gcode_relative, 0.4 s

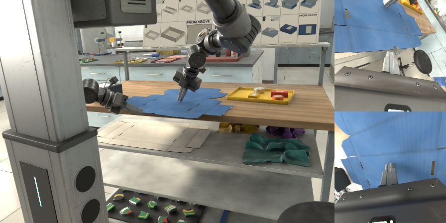R 543 -7 23, 11 44 -89, 3 -90 -44, 0. L 328 62 18, 65 -58 -49, -47 -81 34, 0. Base. Camera -507 -583 331, 81 50 -29, 51 -86 -5

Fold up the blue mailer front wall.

T1 G91 G1 X0.3 Y-0.8 Z-10.8 A-0.1 B0.2 C0.0 S0.4
T2 G91 G1 X23.2 Y0.1 Z-7.4 A0.4 B-0.7 C0.2 S0.0
